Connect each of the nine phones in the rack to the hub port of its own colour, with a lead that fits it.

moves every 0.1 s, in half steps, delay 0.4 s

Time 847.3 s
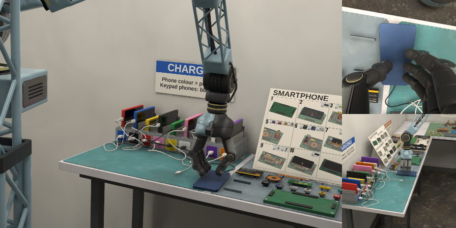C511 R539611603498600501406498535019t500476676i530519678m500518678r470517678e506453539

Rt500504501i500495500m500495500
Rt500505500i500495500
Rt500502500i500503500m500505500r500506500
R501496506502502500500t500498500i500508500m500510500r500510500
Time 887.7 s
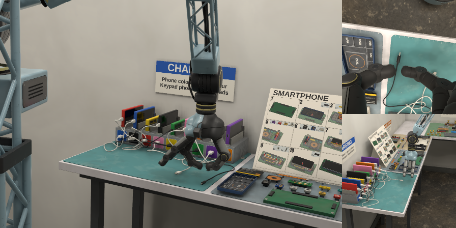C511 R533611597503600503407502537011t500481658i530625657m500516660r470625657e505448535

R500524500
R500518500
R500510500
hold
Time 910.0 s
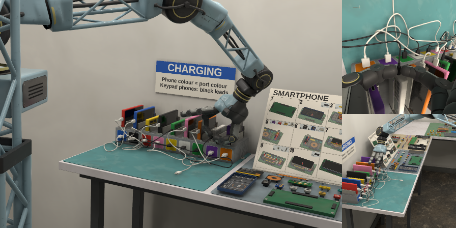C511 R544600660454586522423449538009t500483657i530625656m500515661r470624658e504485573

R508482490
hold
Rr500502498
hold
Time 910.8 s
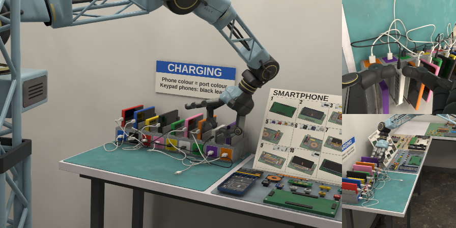C511 R547593656454586522423449538011t500482657i530625657m500516660r470623659e505480570

R489454468482522504500
R485450468472536504500
R481450469464548504500
R478452472460554504500
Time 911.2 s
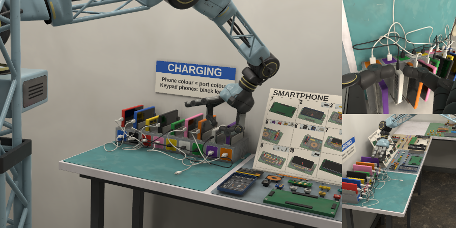C511 R546590653454586522424449540014t500480658i530625657m500517660r470623659e505477568

R476456472458554505500
R476464472458556503500
R476470474459558500500
R475476477459558498500
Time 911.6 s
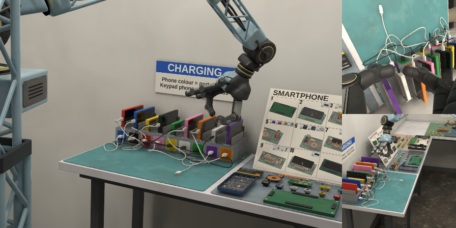C511 R542578645457589515446462575014t500480658i530625657m500518660r470623659e498458568

R475480477458560497500
R475488479460562494500
R475494477461562492500
R475502477461562492500
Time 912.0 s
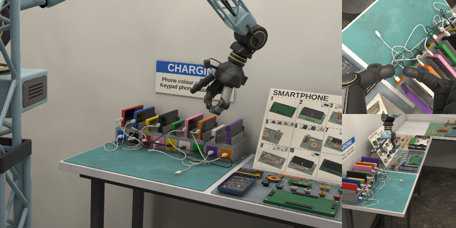C511 R537571639461592506486488598014t500480658i530625657m500518660r470623659e488447574

R475508479463562489500e451488547
R475514481463562487500
R474516481465562487500
R475524479466560485500
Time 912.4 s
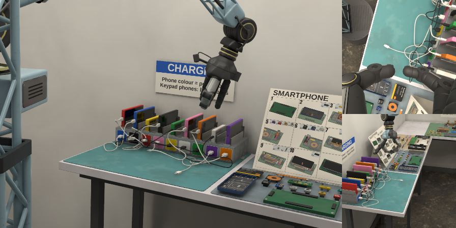C511 R532570633466594496533516593014t500480658i530625657m500518660r470623659e478441581

R477530478466560483500
R475536481468560482500
R476540483469560480500
R478546482471560478500
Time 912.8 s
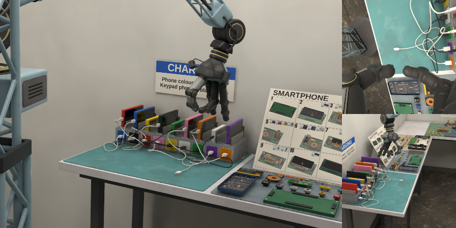C511 R527574629471595486573531561014t500480658i530625657m500518660r470623659e468440591

R478550484473558477500
R478556482473556477500
R480558484474554475500
R481564486476554474500
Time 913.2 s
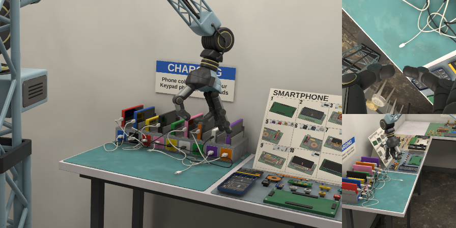C511 R522582625476594477595528514014t500480658i530625657m500518660r470623659e459444602

R481566486476552474500
R485564489481546477500
R488558492486538481500
R492548493491522486500
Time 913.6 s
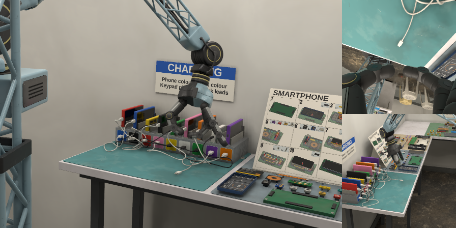C511 R518595621480593468595509469014t500480658i530625657m500518660r470623659e451454613

R495538495494510493500
R498520498
hold
R500500500
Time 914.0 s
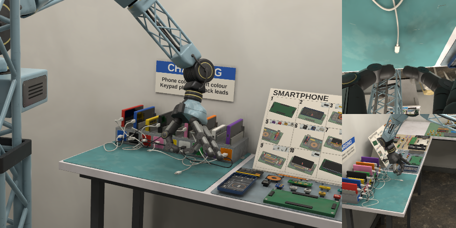C511 R515608619484591462582491444014t500480658i530625657m500518660r470623659e446466621

hold
hold
R500506502
R500514502
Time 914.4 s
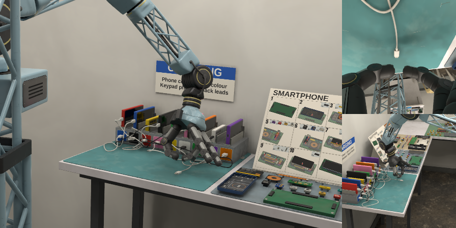C511 R515610619484591462581490442014t500480658i530625657m500518660r470623659e446469621

R500524502
R502532502
R502534502500502500500e506530507
R500532500e503526505
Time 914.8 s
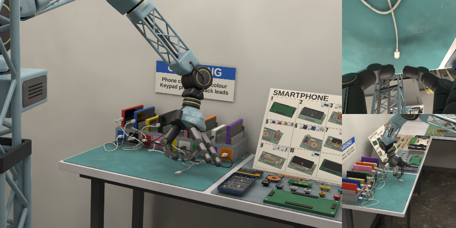C511 R515612619484591461581490443014t500480658i530625657m500518660r470623659e446470622

R500524500e503518504
R500516498
R500508500
R500504500
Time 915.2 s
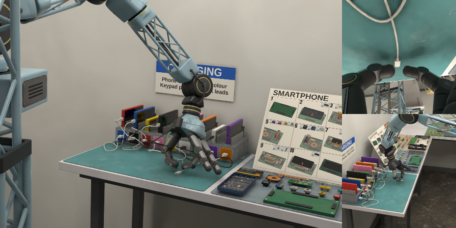C511 R515619619483591461581490442014t500480658i530625657m500518660r470623659e448476623

Rt500499501
hold
Rt500501501m500498500r500502498
R500504500t500504501m500495500
hold
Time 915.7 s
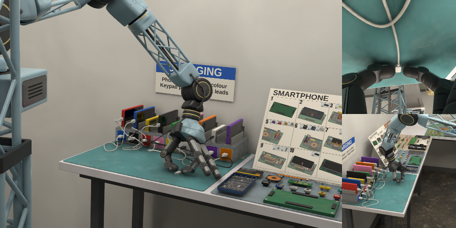C511 R515621619483591462581491442014t500481657i530625657m500518660r470623659e448477623

R500504500m500495500
Rt500503501m500495500
Rt500499501m500498499
Rt500501499i500497502m500495496r500500499
Rt500503498i500493506m500491494r500496503
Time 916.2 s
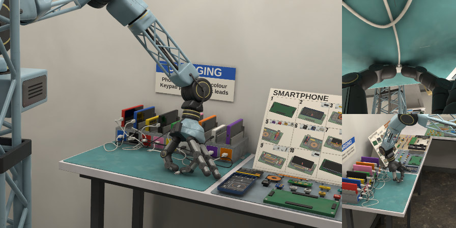C511 R515621619483591462581491442006t500484657i530625657m500513660r470622660e448477623

Rt500504498i500493506m500490495r500493506
Rt500505498i500492506m500490495r500494505
Ri500492506r500495503
R500504498500500500500i500492506r500496503
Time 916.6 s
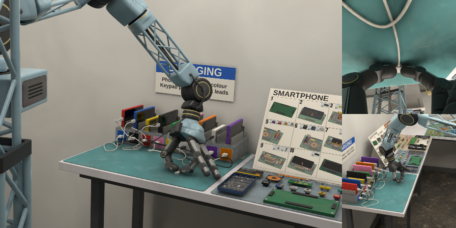C511 R515621619483591462581491442006t500484656i530622659m500512660r470618663e448477623

Ri500492506r500497502
R500500500
R500496500498500502500
R498490500495500505500t500507497i500492506m500490495
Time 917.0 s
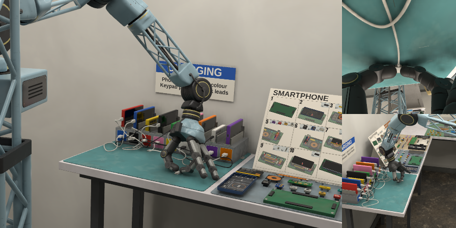C511 R515621619484591462581490442006t500483657i530618662m500512660r470608670e448477623

R498484500495500505500i500492505r500499501
R500478500495500505500i500492505r500498501
R500476500495500505500t500506497i500492505m500491495r500499500
R502480500495500505500t500503498i500492505m500494497
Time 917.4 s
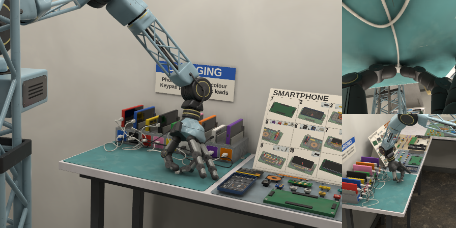C511 R515620619483590460581490442005t500483657i530614666m500512660r470608670e448477623

R500486500495500505500i500492504m500495498r500505497
R500492500i500496502r500508495
R500496500
hold
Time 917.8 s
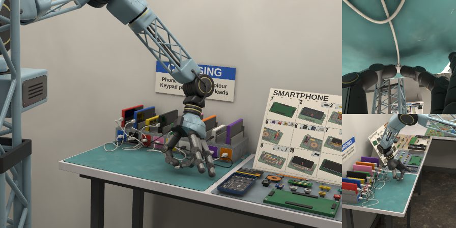C511 R515615619480588457581490443005t500484658i530604672m500512660r470602674e448477623

R500498500
hold
hold
hold
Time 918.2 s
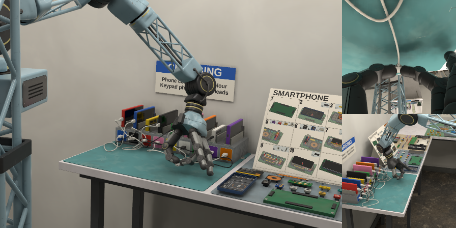C511 R515614619479587456581491443005t500484657i530600674m500512660r470609670e448477623

hold
Re496504501
R500498500e494508499
Re493508497
Re493508495
Re493510495
Re491512496
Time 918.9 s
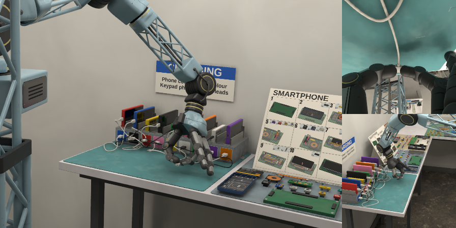C511 R515614619479587456581491443005t500484657i530600674m500512660r470610669e448478623

Re491512496
R500498500498500500500e492512493
Re492514493
R500500500e491514494
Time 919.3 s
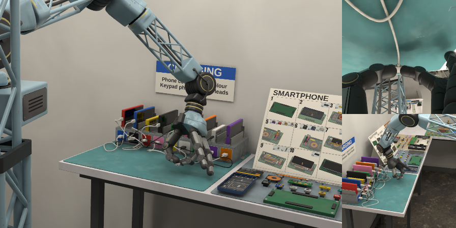C511 R515614619479587456581491443005t500484657i530600674m500512660r470610669e446480622

Re492514493
R500500500e492512493
Re495512495
Re495508497
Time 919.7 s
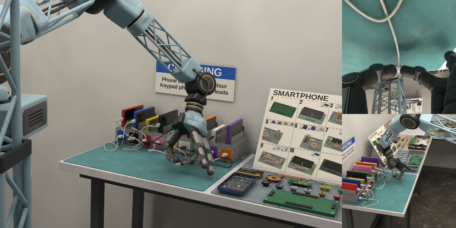C511 R515614619479587456581490443005t500484657i530600674m500512660r470610669e444482621

R500502500e498506498
R500502500e500504498
hold
hold
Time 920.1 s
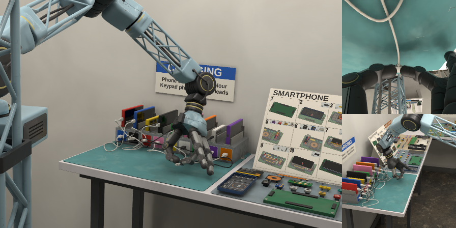C511 R515614619479587456581491443005t500484657i530600674m500512660r470610669e443485619

hold
hold
R500486500t500504498r500501499
R502470502t500506497i500499500m500492496
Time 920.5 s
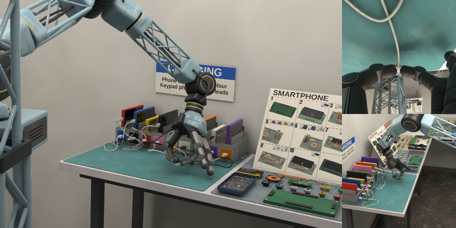C511 R515614619479587455581491443005t500484657i530600674m500512660r470610669e443485619

R509454504505494505500i500497501m500491495r500499500
R514446507513488512500t500507496i500496501m500490495
R518444508525478519500i500497501m500489495r500502499
R518448508534468527500t500509495i500498501m500487493
R520452508542460532500t500510494m500485491
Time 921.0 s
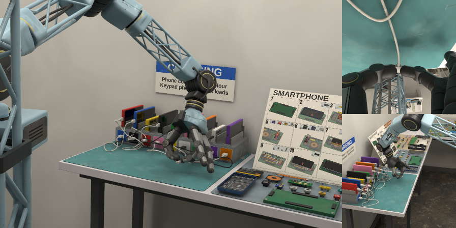C511 R516610619479587456582491443005t500484657i530599674m500512661r470607671e443481617

R522458510545458531500t500511493m500483490
R522462510549458529500t500512493m500481489
R522466510550458526500t500513492m500479487r500501499
R522470510552458524500
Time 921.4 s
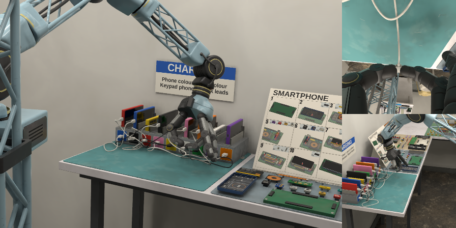C511 R519598622472591469591515461005t500484658i530596676m500512661r470606672e452469606

R522476510556460521500
R520480508557460517500
R522482508558460514500
R522484510560460512500e561510438
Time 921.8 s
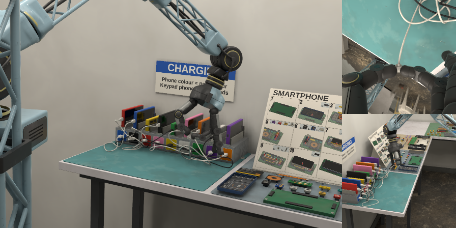C511 R523591624462592488592538497005t500484658i530595676m500512661r470607671e462463594

R522488510561462510500
R521492512562464505500
R522496510564466503500
R522500510566466500500
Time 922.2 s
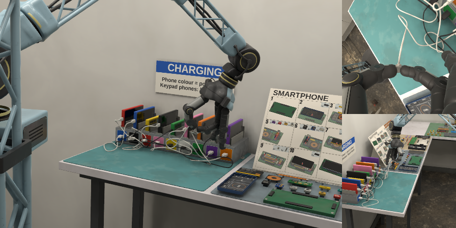C511 R528586627449585513579539547005t500484658i530595676m500512661r470603673e479462576

R523502512567468498500
R521504512567472496500
R521508514568474494500
R521512514570478491500
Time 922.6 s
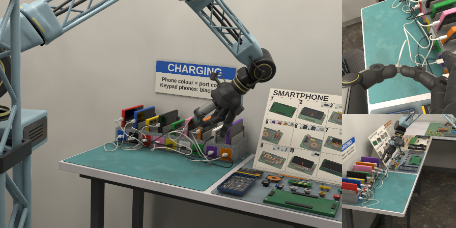C511 R533584630441573534560511579005t500484658i530595676m500512661r470603673e492467563

R523514513569480489500
R521516514569484487500e548578457
R522520516568486486500
R522524518568490484500
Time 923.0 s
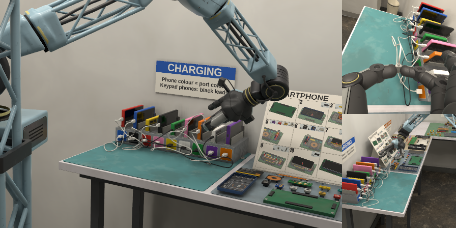C511 R537584633434554552540466585005t500484658i530595676m500512661r470603673e504479550

R524526517568494482500
R523528522568496482500
R522532526566498482500
R525536530554502485500
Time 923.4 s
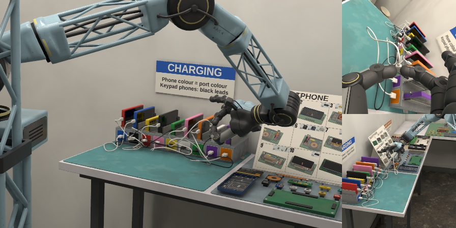C511 R542587637431532565523424561005t500484658i530595676m500512661r470603673e514498542

R523534532539504490500
R519526531522502495500
R514520528
R508510517500502500500t500512492i500499501m500482488
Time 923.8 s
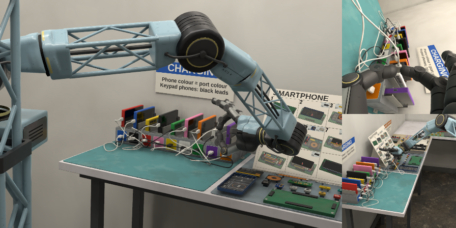C511 R548593642431508572508402519005t500484658i530595676m500512661r470603673e519523538

Rt500511494r500504497
Rt500508496i500497501m500487492r500503498
Rt500507497i500498501m500488494r500504497
hold
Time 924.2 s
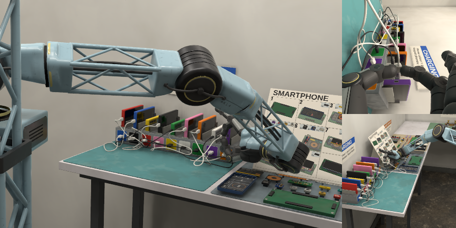C511 R552598648432500573505400505005t500484658i530595676m500512661r470603673e519535543

Ri500501499
hold
R500500502
Ri500507497m500488493r500505497
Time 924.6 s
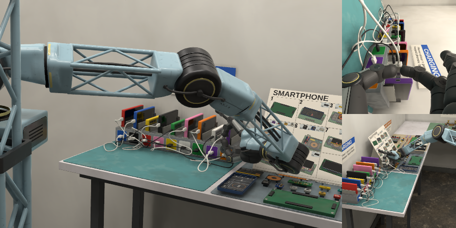C511 R552598648432501574505400505005t500484658i530593677m500512661r470602674e519535542

Ri500513494
Ri500512493
Ri500512493r500505497
Ri500512492r500505497
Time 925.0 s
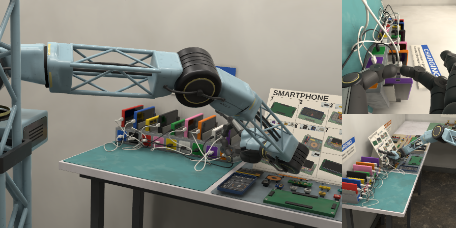C511 R552598648432501574505400505005t500484659i530594676m500512661r470601675e519535543

Ri500512492r500505497
Ri500511492r500505497
Ri500509493r500505497
hold
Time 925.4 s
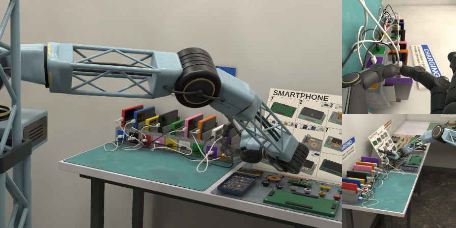C511 R552598649432501574505400505005t500484659i530609669m500512661r470604673e519535543

hold
Rt500503498m500495497r500514489
Rt500506497i500496504m500491495r500511491
Rt500507496i500493506m500488493r500505496
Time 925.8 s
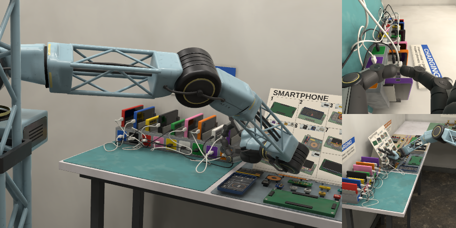C511 R552598648432501574505400505005t500484659i530621659m500512661r470610669e519535543

Ri500492506r500496503
Ri500492506r500494504
Ri500492506r500496503
Ri500492505r500498501
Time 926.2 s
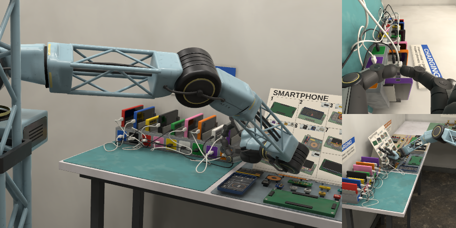C511 R552598648432501574505400505005t500484659i530622660m500512661r470617663e519535543

Ri500492505
Ri500492505
Ri500492505r500496502
Ri500492504r500494503
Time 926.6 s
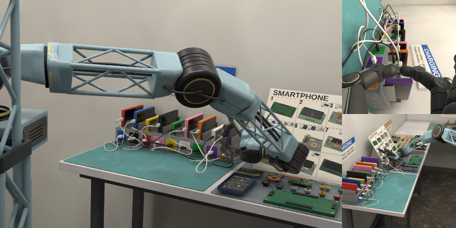C511 R552598648432501574505400505005t500484659i530612667m500512661r470608670e519535543

Ri500495502r500494504
Ri500497501r500494503
Ri500496501
hold
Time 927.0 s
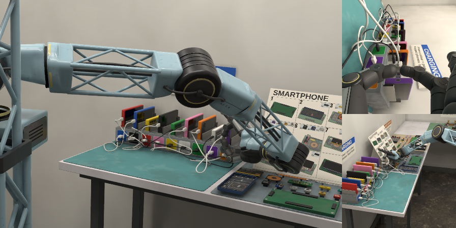C511 R552598648432501574505400505005t500484659i530602673m500512661r470606671e519535543

Ri500498501r500497501
Rr500496501
hold
hold
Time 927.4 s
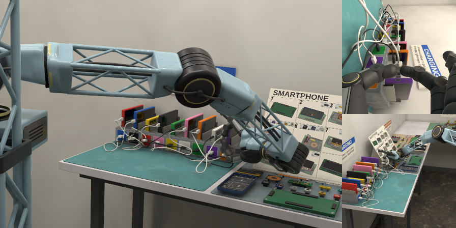C511 R552598648432501574505400505005t500484659i530595676m500512661r470598675e519535543

R502498502
R505498505
R508500509
R508502511
R510500510500502500500
R512500508
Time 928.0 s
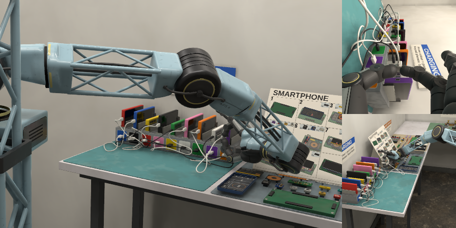C511 R553598649432501574505400505005t500484659i530595676m500512661r470595676e518536543

R509500506500502498500
R505500505
R503498504
hold
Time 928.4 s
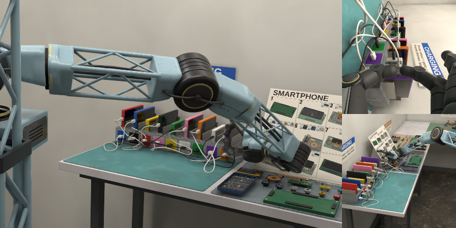C511 R555598651433501574505400505005t500484659i530595676m500512661r470595676e518539545

hold
hold
hold
R500502502
